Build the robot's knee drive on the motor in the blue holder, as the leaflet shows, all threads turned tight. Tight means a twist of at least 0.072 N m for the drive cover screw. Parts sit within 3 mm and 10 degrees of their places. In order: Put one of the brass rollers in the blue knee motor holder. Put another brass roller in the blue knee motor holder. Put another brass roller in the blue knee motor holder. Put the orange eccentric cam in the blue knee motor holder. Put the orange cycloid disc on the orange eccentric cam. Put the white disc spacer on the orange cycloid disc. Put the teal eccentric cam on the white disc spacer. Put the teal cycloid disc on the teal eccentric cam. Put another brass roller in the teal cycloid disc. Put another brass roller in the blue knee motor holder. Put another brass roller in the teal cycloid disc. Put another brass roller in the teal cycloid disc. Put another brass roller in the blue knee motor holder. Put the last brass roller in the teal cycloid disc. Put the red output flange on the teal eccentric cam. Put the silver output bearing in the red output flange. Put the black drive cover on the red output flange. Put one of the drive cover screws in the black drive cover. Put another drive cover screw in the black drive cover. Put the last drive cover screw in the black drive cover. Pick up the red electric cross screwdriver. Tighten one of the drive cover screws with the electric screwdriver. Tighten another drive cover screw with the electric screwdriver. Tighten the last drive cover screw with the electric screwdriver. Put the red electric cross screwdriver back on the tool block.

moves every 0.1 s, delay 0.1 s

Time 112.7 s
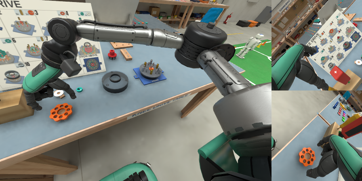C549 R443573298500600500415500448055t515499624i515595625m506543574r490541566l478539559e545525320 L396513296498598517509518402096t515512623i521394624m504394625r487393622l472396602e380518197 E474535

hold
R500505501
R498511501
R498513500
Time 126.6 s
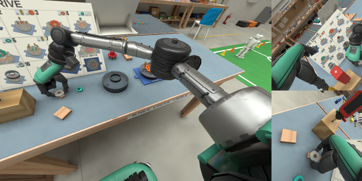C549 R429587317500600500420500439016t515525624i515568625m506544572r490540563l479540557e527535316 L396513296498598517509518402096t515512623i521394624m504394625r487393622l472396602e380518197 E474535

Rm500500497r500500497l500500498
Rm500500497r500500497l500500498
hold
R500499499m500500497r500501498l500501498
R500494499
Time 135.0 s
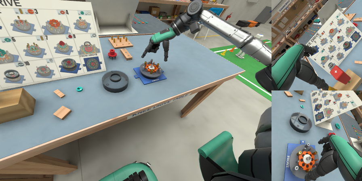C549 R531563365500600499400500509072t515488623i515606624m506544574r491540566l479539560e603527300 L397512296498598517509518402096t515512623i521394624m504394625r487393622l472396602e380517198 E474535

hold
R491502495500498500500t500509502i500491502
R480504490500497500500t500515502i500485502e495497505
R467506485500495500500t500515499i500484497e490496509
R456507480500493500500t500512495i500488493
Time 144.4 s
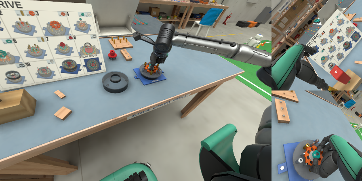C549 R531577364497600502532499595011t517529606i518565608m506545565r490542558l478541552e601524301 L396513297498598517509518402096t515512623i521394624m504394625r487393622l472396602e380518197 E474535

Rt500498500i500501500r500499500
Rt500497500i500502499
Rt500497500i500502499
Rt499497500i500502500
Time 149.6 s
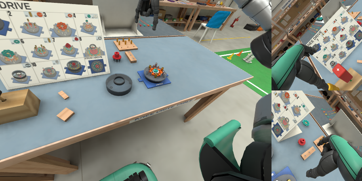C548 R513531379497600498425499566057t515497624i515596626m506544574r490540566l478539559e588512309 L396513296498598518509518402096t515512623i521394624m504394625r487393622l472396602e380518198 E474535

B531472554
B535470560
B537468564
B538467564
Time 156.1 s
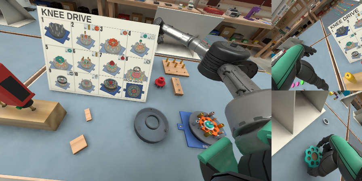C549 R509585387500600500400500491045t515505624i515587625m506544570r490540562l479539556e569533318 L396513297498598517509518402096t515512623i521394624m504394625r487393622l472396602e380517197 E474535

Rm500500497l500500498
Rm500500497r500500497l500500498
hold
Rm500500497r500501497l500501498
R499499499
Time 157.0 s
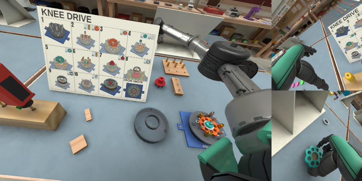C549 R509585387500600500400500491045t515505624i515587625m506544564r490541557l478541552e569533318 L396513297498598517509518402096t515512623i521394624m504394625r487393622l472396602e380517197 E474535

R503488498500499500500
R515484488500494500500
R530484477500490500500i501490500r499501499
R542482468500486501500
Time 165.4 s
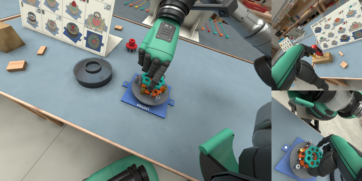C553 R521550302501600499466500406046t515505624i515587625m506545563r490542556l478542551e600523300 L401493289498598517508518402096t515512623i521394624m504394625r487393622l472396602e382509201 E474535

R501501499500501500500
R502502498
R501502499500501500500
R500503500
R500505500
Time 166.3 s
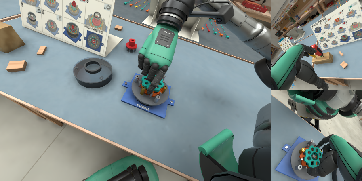C553 R521553301501600499465500406046t515505624i515587625m506545563r490542556l478542551e601524299 L401493289498598517508518402096t515512623i521394624m504394625r487393622l472396602e382509201 E474535

R500500500
R500501500500500501500
R500505500
R501507500t500507500i501493500
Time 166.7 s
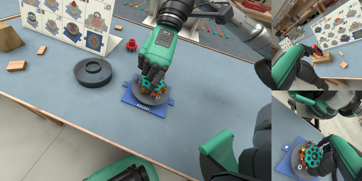C553 R521554301500600499465499406046t515505624i515587625m506545563r490542556l478542551e601525299 L401493289498598517508518402096t515512623i521394624m504394625r487393622l472396602e382509201 E474535

R501505500t500502500i500498500
Rt500499500i500501500
Rt500499500i500501500
Rt500498500i500502500
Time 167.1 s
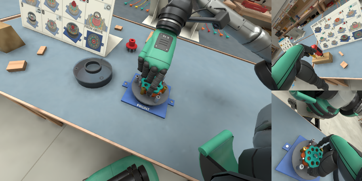C553 R521555302500600499465499406048t515504624i515589625m506545563r490542556l478542551e602525299 L401493289498598517508518402096t515512623i521394624m504394625r487393622l472396602e382509201 E474535

Rt500498500i500502500
Rt500498500i500502500
Rt500499500i500502500m500499504r500498502l500499501
Rm500500506r500498506l501498505
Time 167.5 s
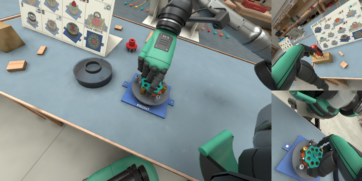C553 R521555302500600499465499406051t515502624i515592625m506544565r490541557l478541551e602525299 L401493289498598517508518402096t515512623i521394624m504394625r487393622l472396602e382509201 E474535

Rm500500506r500499505l500499504
Rm500500506r500500503l501499503
Rm500499505r500500502l500500502
Rm500499504
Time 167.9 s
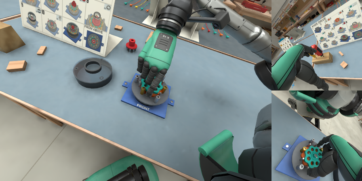C553 R521555302500600499465499406051t515502624i515592625m506543572r490540562l478540556e602525299 L401493289498598517508518402096t515512623i521394624m504394625r487393622l472396602e382509201 E474535

R500498499r500500502l500500502
R500488499m500500501r500500502
R501479503500502500500t500503500i500496500r500500504l501499503
R505481519500511500500t500509500i500491500
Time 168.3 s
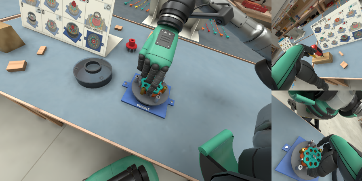C553 R521551302500600499463499407050t515502624i515591625m506543574r490540564l478539558e601524299 L401493289498598517508518402096t515512623i521394624m504394625r487393622l472396602e382509201 E474535

R510487536500521500500t500512500i500487500
R514490548500528500500t500512500i500487500e510497491
R516490554500532500500t500511500i500488500e507496493
R516491557501534500500t500509500i500488500e505498495
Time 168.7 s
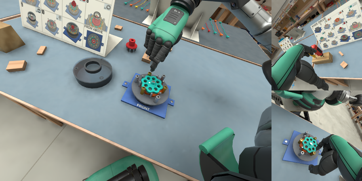C553 R527545321500600499431499428028t515516624i515576625m506543574r490540566l479539560e604523296 L401492289498598517508517402096t515512623i521394624m504394625r487393622l472396602e382509201 E474535

R516493557501534500500t500509500i500490500e502498498
R517496557501534499500t500509500i500495500
R516499558501535499500t501500500
R516500559501535500500t501504499i501493499m500500499r500500498l500501499
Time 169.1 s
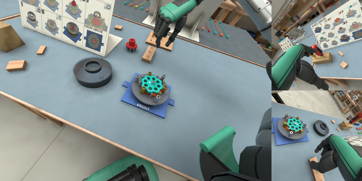C553 R534544346500600499404500471015t515525624i515567625m506543574r490540566l479539560e604522296 L401492289498598518508518402096t515512623i521394624m504394625r487393622l472396602e382509201 E474535

R516500558501535500500t500503500i500498500m500500501r501500500l500501500
R516502558501534500500t500504499i500497499m500501500
R515506558502534499500t500500501i499502500m500500501r500500501l500500501
R515510557502534499500t500501500i500499500e490496508
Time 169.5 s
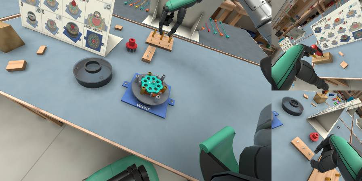C553 R541545375500600499404500528011t515527624i515564625m506544574r490540566l478540560e600522299 L401492289498598518508518402096t515512623i521394624m504394625r487393622l472396602e382509201 E474535

R515513556501533499500t500505499i500495499m500500499r499500498l501500499
R514513552501531499500t500502500i499500500m500501500r500499500l501500500
R511513545501527499500t500499500i500502500m500500501r500499500
R507513529502518499500t500498501m500500501r500500501
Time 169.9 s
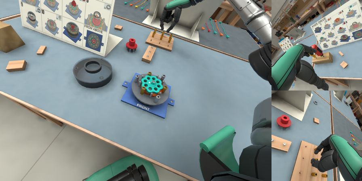C553 R547551395500600499424501565010t515529624i515564625m506544575r490540566l479539560e593521305 L401492289498598517508518402096t515512623i521394624m504394625r487393622l472396602e382509201 E474535

R504512514502509499500
R502507505
hold
R499501500
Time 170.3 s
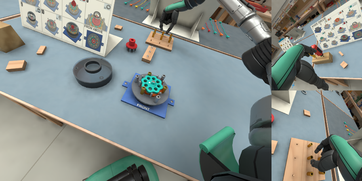C553 R548553398500600500427500569010t515529625i516565625m506544575r490540566l479539560e592522305 L401492289498598517508518402096t515512623i521394624m504394625r487393622l472396602e382509201 E474535

hold
hold
hold
R500502501
R500506502
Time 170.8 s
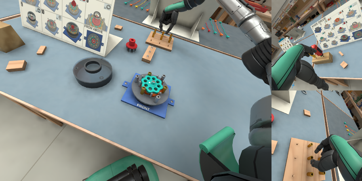C553 R548554398500600500427500568010t515529625i516565625m506544575r490540566l479539560e592522306 L401492289498598517508518402096t515512623i521394624m504394625r487393622l472396602e382509201 E474535

R500513501
R500516501
R501511500
hold
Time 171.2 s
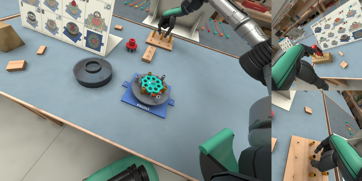C553 R548560398500600500427500568010t515529625i516565625m506544575r490540566l479539560e592524305 L401492289498598517508517402096t515512623i521394624m504394625r487393622l472396602e382509201 E474535

R500500499
Rt500504500i499500501
Rt500506500i500497501
Rt500506500
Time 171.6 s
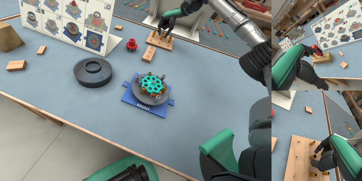C553 R548560398500600500427500568006t515533625i515564626m506544575r490540566l479539560e593524305 L401492289498598517508518402096t515512623i521394624m504394625r487393622l472396602e382509201 E474535

R500499500t500506500i501494500
Rt500505500i501493500
Rt500505500i501494500
Rt500502499i500497499
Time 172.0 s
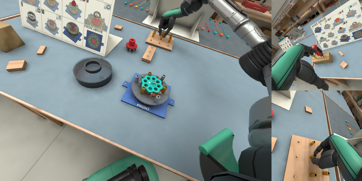C553 R548560398500600500427500568000t515536625i516559627m506544575r490540566l479539560e592524305 L401492289498598517508518402096t515512623i521394624m504394625r487393622l472396602e382509201 E474535

Rt501507497i501493497m500500498r500500498l500500499
Rt501509496i501491496m500500497r500500497l500500497
Ri501492497m500500497
Rt501509498m500500497r500500497l501500497
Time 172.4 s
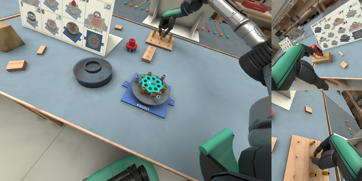C553 R548560398500600500427500568000t515537624i516558625m506544572r490540563l479540557e592524305 L401492289498598517508518402096t515512623i521394624m504394625r487393622l472396602e382509201 E474535

Ri501492498m500500497r500500497
Rm500500497l501500498
R500498500m500500497r500500497l500500498
R500489500
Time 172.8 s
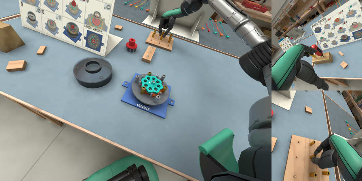C553 R548559398500600500427500568000t515537625i516558626m507544568r490540560l479540555e592524305 L401492289498598517508518402096t515512623i521394624m504394625r487393622l472396602e382509201 E474535

R499479496500499501500m500500497r500501497l500500498
R496476479500493500500e511492492
R494477461500485499500m500500497l500501498e521494485
R492475448499480499500e524497481
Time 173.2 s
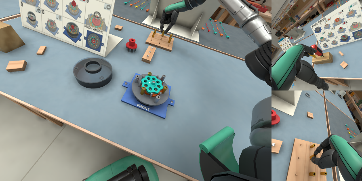C553 R546549387501600500418500557000t515537625i516558626m507544565r490541558l479540552e597521302 L401492289498598517508517402096t515512623i521394624m504394625r487393622l472396602e382509201 E474535

R490476442499477500500t500509497m500501498r500501499e523499481
R489479438499476500500
R489486436499475499500
R489493435498474499500t501508497r499501499l500501499
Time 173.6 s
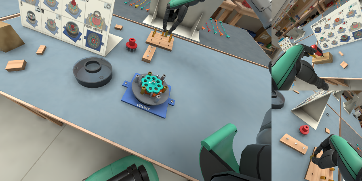C553 R542542364502600501404501529000t515537625i516559626m507545564r490541557l478541552e607521293 L401492289498598517508518402096t515512623i521394624m504394625r487393622l472396602e382509201 E474535

R489498435498474499500
R489500435498474499500
R488501434498474499500
R488501434499474500500
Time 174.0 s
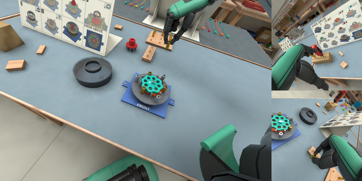C553 R536542332503600501401503486000t515537624i516559626m507545564r490542556l478542551e613523286 L401492289498598517508517402096t515512623i521394624m504394625r487393622l472396602e382509201 E474535

R489501435499475500500
R489501438498476499500
R490502445498478499500
R493506463499485500500
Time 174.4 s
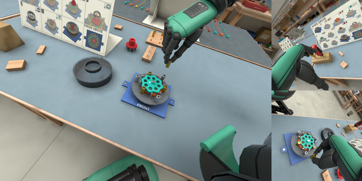C553 R532542309504600502410504457000t515537624i516559626m507545564r490542556l478542551e616524282 L401492289498598517508517402096t515512623i521394624m504394625r487393622l472396602e382509201 E474535

R497509480499492500500
R499507492
hold
hold
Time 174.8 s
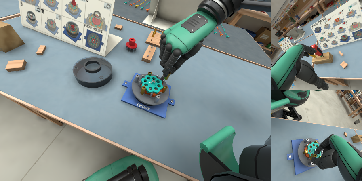C553 R531545304504600502413504451000t515537624i516559626m507545564r490542556l478542551e616524281 L401492289498598517508517402096t515512623i521394624m504394625r487393622l472396602e382509201 E474535

hold
R500501500498500502500
R501503501496500504500
R501503502495500505500
R501503502495500505500
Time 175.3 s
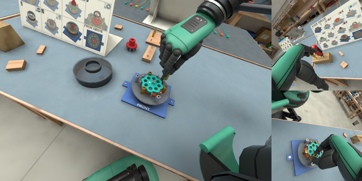C553 R531546304499600497413497451000t515537624i516559626m507545564r490542556l478542551e617525279 L401492289498598517508518402096t515512623i521394624m504394625r487393622l472396602e382509201 E474535

hold
R500502500
hold
R500501500
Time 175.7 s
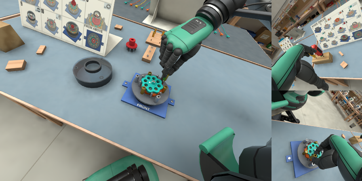C553 R531547305496600494413494451000t515537624i516559626m507545564r490542556l478542551e617525279 L401492289498598517508518402096t515512623i521394624m504394625r487393622l472396602e382509201 E474535

R501502500
R501503500
R501503500
R501502500
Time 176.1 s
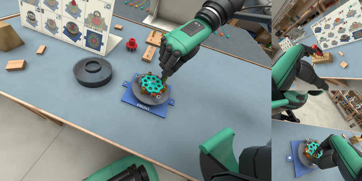C553 R531548305496600494413494451000t515537624i516559626m507545564r490542556l478542551e618525278 L401492289498598517508518402096t515512623i521394624m504394625r487393622l472396602e382509201 E474535

R500502499
R500503499
hold
hold
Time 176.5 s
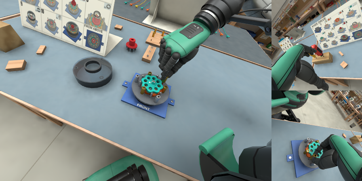C553 R531549305497600494413494451000t515537624i516559626m507545564r490542556l478542551e618525278 L401492289498598517508518402096t515512623i521394624m504394625r487393622l472396602e382509201 E474535

hold
hold
R500498500
R500496500
R500496500
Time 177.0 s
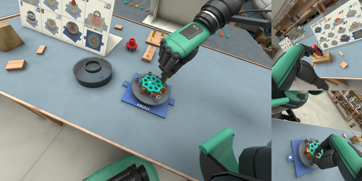C553 R531548305497600494413494451000t515537624i516559626m507545564r490542556l478542551e618525278 L401492289498598517508518402096t515512623i521394624m504394625r487393622l472396602e382509201 E474535

hold
hold
hold
R500500500499500500500
hold
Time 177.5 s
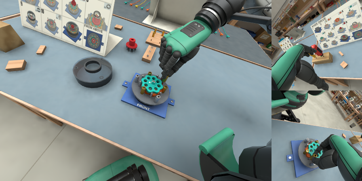C553 R531548305496600494413494451000t515537624i516559626m507545564r490542556l478542551e618525278 L401492289498598517508518402096t515512623i521394624m504394625r487393622l472396602e382509201 E474535

R501501500
hold
R501502500
R501503500
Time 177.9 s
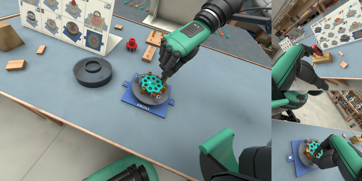C553 R531548305496600493413494451000t515537624i516559626m507545564r490542556l478542551e618525278 L401492289498598517508518402096t515512623i521394624m504394625r487393622l472396602e382509201 E474535

hold
hold
hold
R500500500
R500502500
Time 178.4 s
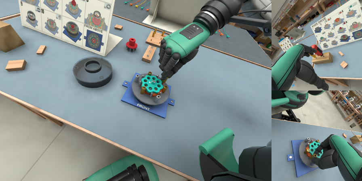C553 R532549305496600493413494451000t515537624i516559626m507545564r490542556l478542551e618525278 L401492289498598517508518402096t515512623i521394624m504394625r487393622l472396602e382509201 E474535

R499507499
R499511499501500500500t501506499i501493498
R499508500t500502499i500498499
Rt500499500i500501500
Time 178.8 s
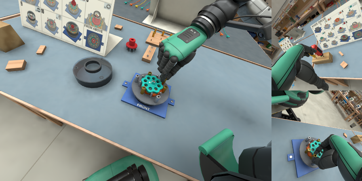C553 R531553305497600494413494451001t515536625i516558626m507545564r490542556l478542551e618526277 L401492289498598517508518402096t515512623i521394624m504394625r487393622l472396602e382509201 E474535

Ri500502500
Rt500499500i500502500
Rt500498500i499503500
Rt500496500i499505500
